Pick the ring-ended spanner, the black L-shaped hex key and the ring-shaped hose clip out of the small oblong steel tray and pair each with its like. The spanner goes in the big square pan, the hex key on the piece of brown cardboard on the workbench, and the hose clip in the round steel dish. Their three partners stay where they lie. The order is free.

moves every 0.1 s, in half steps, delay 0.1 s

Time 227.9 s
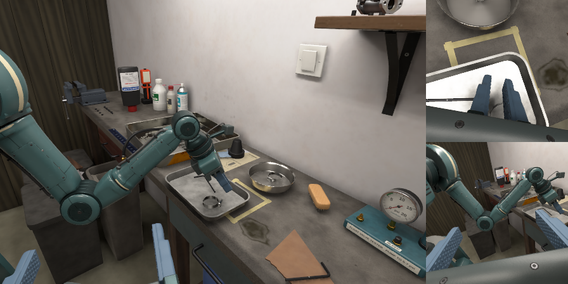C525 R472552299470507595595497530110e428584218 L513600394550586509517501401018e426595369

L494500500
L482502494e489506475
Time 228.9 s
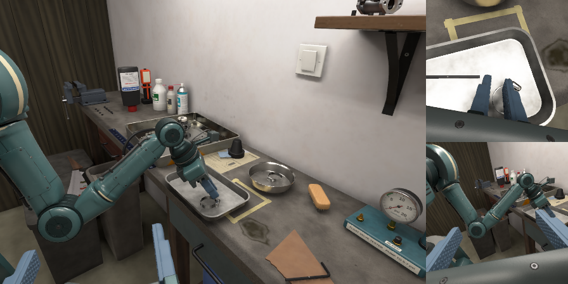C525 R472552299470507595595497530110e428584218 L504605392551585508517500401018e419598359

hold
hold
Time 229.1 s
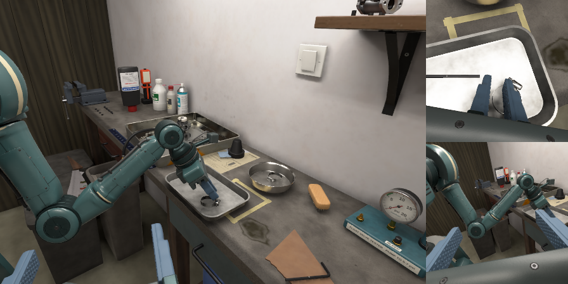C525 R472552299470507595595497530110e427584218 L504605392552585508517500401018e418598359

L500504500500500500482
hold
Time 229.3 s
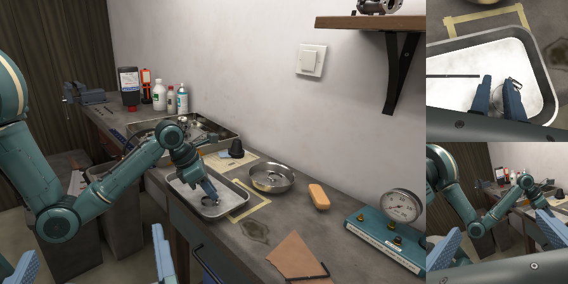C525 R472552299470507595595497530110e427584218 L504605392551585508517500401018e418598359

hold
hold
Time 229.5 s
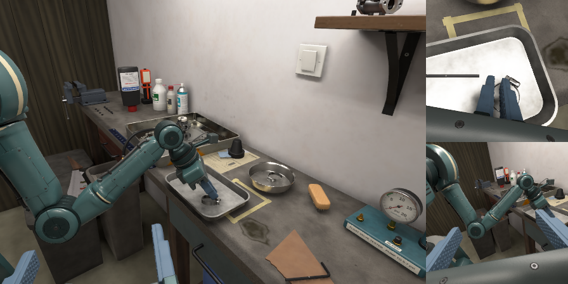C525 R472552299470507595595497530110e427584218 L504605392552585508516500401002e418598359

L501504502
hold
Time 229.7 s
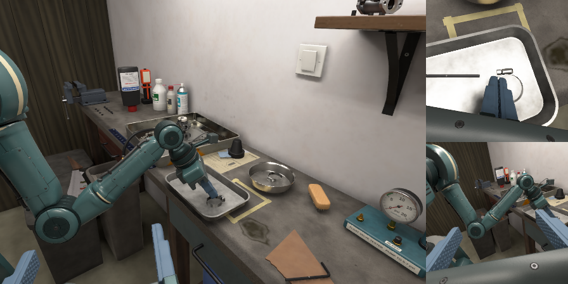C525 R472552299470507595595497530110e427584218 L504605392552585508517500401001e418598359

L501498502
L501486502
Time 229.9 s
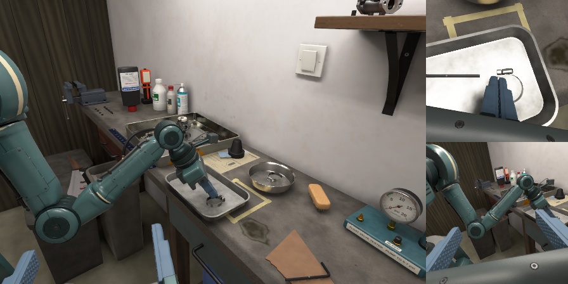C525 R472552299470507595595497530110e427584218 L504605392552585508517500401001e418598359

L501470502e525488486
L500454500e534482478
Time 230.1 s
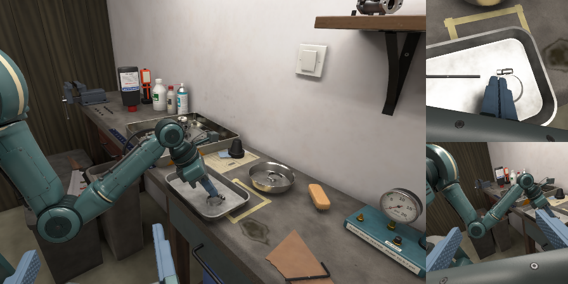C525 R472552299470507595595498530110e428584218 L504602392551585508517500401001e420597358

L500458497
L500478500
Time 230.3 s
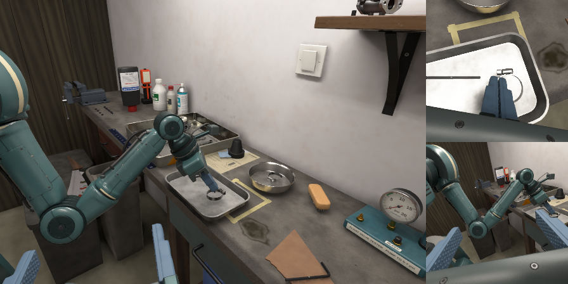C525 R472552299470507595595497530110e428584218 L504598392552585508517500401001e422596356

L500494500
hold
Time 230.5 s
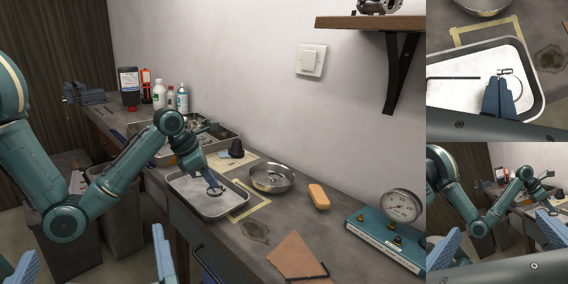C525 R472552299470507595595497530110e428584218 L504597392551585508517500401001e424595356

hold
L512490508
L527482519500498500500
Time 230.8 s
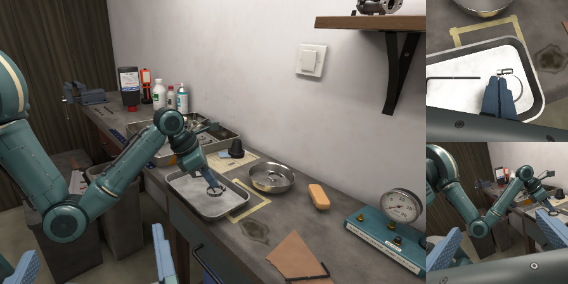C525 R472552299470507595595497530110e428584218 L504597392551585508517500401001e424595356

L549484535500494500500e550470512
L568492544500492500500e560460511
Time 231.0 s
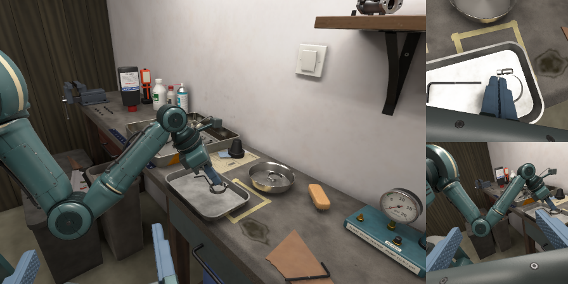C525 R472552299470507595595497530110e428584218 L508594395551585509518500402001e430592358

L580496552500492500500e567450513
L584498557501492502500e567446519
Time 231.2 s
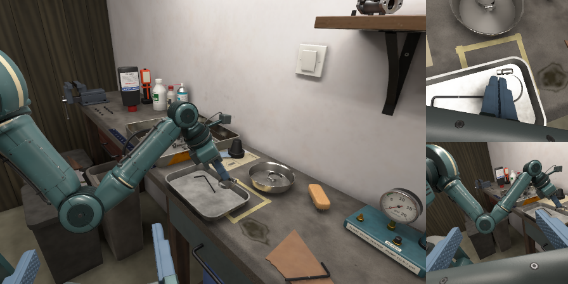C525 R472552299470507595595497530110e428584218 L513594399551586510520499402001e434589359

L585500558501492502500e563446530
L584504557502490499500e557442530
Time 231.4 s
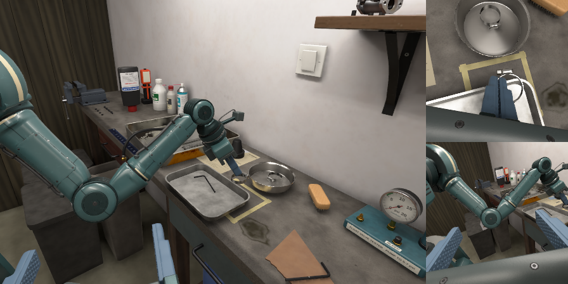C525 R472552299470507595595497530110e427583218 L522594405550586511523500403001e441584361

L572516549502492499500e543452529
L556528537
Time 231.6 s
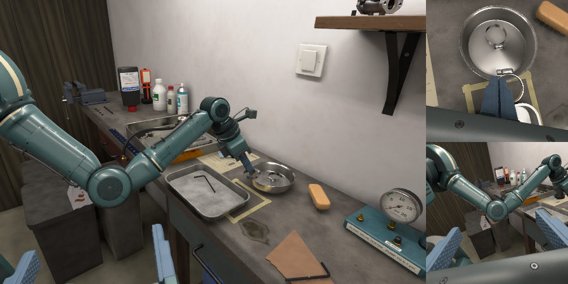C525 R472552299470507595595498530110e427584218 L531594411549586513526500403001e448577364

L531534521502498499500
L512528508
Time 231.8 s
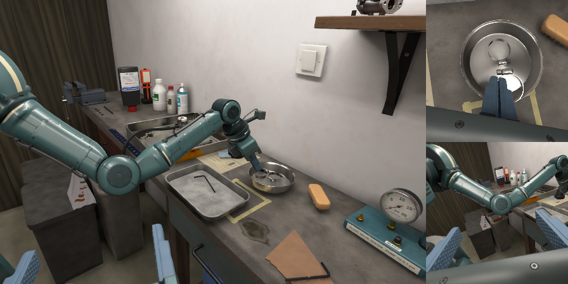C525 R472552299470507595595498530110e428584218 L538597415549586514527500404001e451573368

L501518502
hold
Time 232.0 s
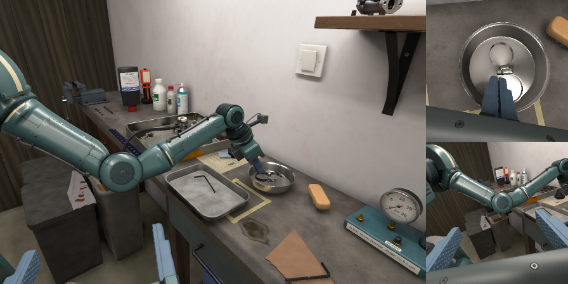C525 R472552299470507595595498530110e428584218 L539600416549586515528500404001e451573369

hold
hold
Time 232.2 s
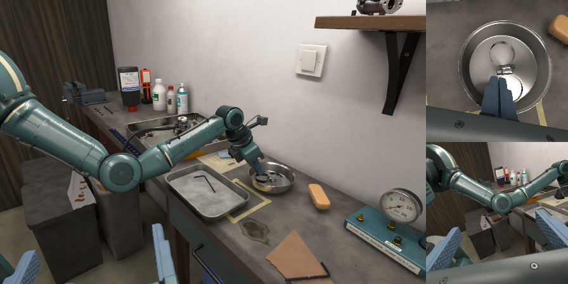C525 R472552299470507595595497530110e428584218 L539601416549586515528500404001e451574369

L499512498
L497522497
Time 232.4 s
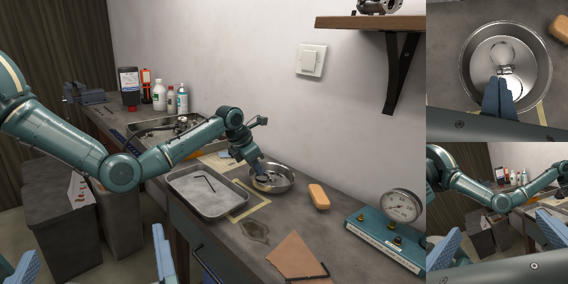C525 R472552299470507595595497530110e428584218 L539601416549586515528500404001e451574369

L497524497
L497530497
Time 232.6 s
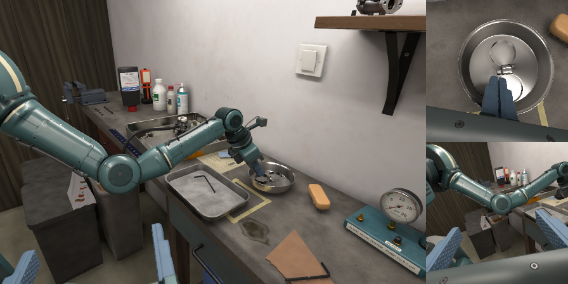C525 R472552299470507595595497530110e428584218 L539602416550585515528501404001e450575368

L499528498
hold
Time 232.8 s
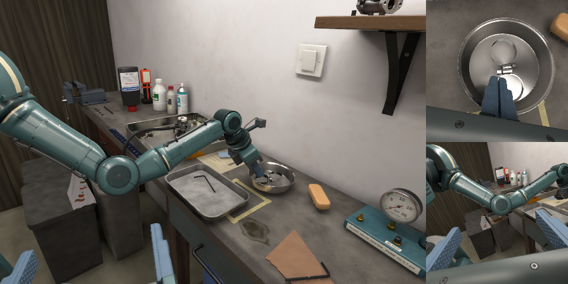C525 R472552299470507595595497530110e428584218 L539603416551585516528501404001e449575368

L500522497497500505500
hold
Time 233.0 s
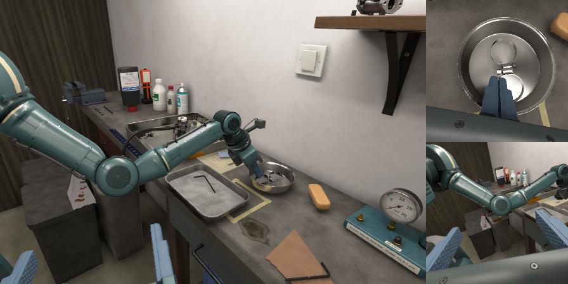C525 R472552299470507595595497530110e428584218 L539603416552584516528501404001e449576368

hold
L497512497
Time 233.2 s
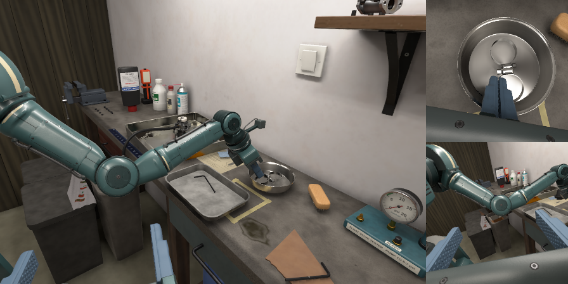C525 R472552299470507595595497530110e428584218 L539603416552584515528500404001e449576368

L496504495
hold
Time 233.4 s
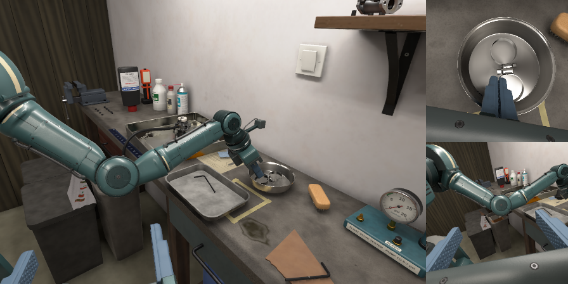C525 R472552299470507595595497530110e428584218 L538603416551585515528500404001e449576368

L499506498
L499514498
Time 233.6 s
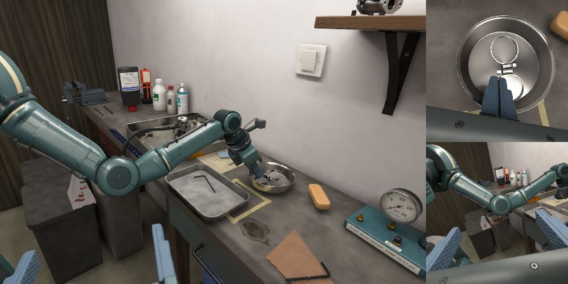C525 R472552299470507595595497530110e428584218 L538603415550585515528500404001e449575368

L499520498
hold
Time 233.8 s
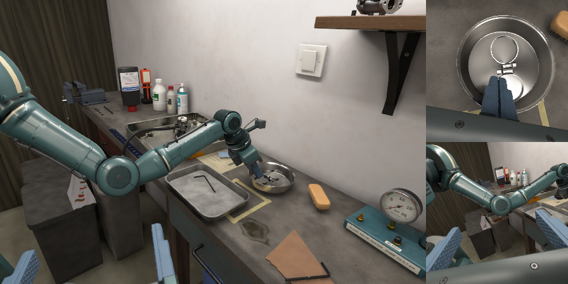C525 R472552299470507595595497530110e428584218 L538603415551585515528500404001e449575368

hold
hold
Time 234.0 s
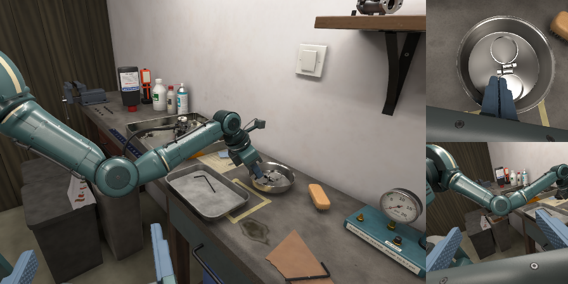C525 R472552299470507595595497530110e428584218 L538603415551584515528500404001e449576367

hold
hold
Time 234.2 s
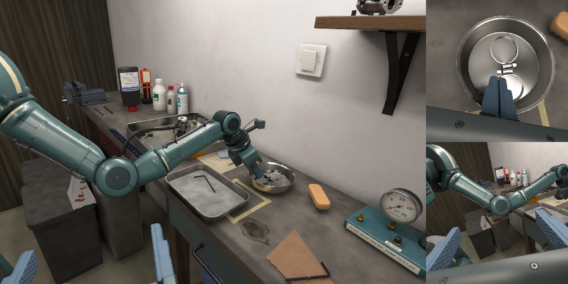C525 R472552299470507595595497530110e428584218 L538603415552584515528500404001e449576367

L497504497
L497490497498498507500
